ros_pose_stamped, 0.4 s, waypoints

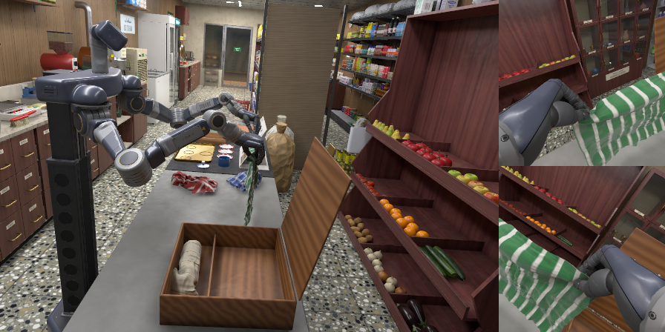R 664 -174 343, 25 27 -93, 94 17 31, 0, tips 15 39 125, 25 49 125, 3 47 125, -12 47 122, -28 49 109. L 663 209 344, 20 -52 -83, -94 13 -31, 0, tips 14 -43 126, 21 -52 126, 4 -51 127, -13 -47 122, -28 -49 109. Base. Camera 595 -1397 745, 4 94 -33, 100 -1 8
right_pose: {position: {x: 0.6638, y: -0.1744, z: 0.3428}, orientation: {x: 0.615, y: 0.766, z: 0.187, w: 0.015}}
right_gripper: {position: 0.0000}
right_thumb: {thumb_x: 0.0149, thumb_y: 0.0386, thumb_z: 0.1249}
right_index: {index_x: 0.0254, index_y: 0.0490, index_z: 0.1254}
right_middle: {middle_x: 0.0034, middle_y: 0.0468, middle_z: 0.1254}
right_ring: {ring_x: -0.0125, ring_y: 0.0469, ring_z: 0.1217}
right_little: {little_x: -0.0278, little_y: 0.0493, little_z: 0.1094}
left_pose: {position: {x: 0.6633, y: 0.2093, z: 0.3436}, orientation: {x: 0.600, y: -0.745, z: 0.278, w: 0.088}}
left_gripper: {position: 0.0000}
left_thumb: {thumb_x: 0.0136, thumb_y: -0.0427, thumb_z: 0.1255}
left_index: {index_x: 0.0213, index_y: -0.0516, index_z: 0.1261}
left_middle: {middle_x: 0.0041, middle_y: -0.0505, middle_z: 0.1268}
left_ring: {ring_x: -0.0127, ring_y: -0.0469, ring_z: 0.1221}
left_little: {little_x: -0.0281, little_y: -0.0489, little_z: 0.1088}
base: {forward: 0.0000, left: 0.0000, turn_left: 0.000}

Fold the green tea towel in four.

right_pose: {position: {x: 0.6938, y: -0.1738, z: 0.3072}, orientation: {x: 0.637, y: 0.751, z: 0.171, w: 0.040}}
right_thumb: {thumb_x: 0.0173, thumb_y: 0.0615, thumb_z: 0.1156}
right_index: {index_x: 0.0199, index_y: 0.0365, index_z: 0.1203}
right_middle: {middle_x: 0.0049, middle_y: 0.0414, middle_z: 0.1221}
right_ring: {ring_x: -0.0125, ring_y: 0.0464, ring_z: 0.1216}
left_pose: {position: {x: 0.6928, y: 0.2096, z: 0.3075}, orientation: {x: 0.605, y: -0.746, z: 0.268, w: 0.075}}
left_gripper: {position: 0.0003}
left_thumb: {thumb_x: 0.0171, thumb_y: -0.0677, thumb_z: 0.1157}
left_index: {index_x: 0.0197, index_y: -0.0381, index_z: 0.1207}
left_middle: {middle_x: 0.0046, middle_y: -0.0412, middle_z: 0.1225}
left_ring: {ring_x: -0.0126, ring_y: -0.0468, ring_z: 0.1220}
left_little: {little_x: -0.0279, little_y: -0.0488, little_z: 0.1087}
base: {forward: -0.0001, left: 0.0000, turn_left: 0.000}
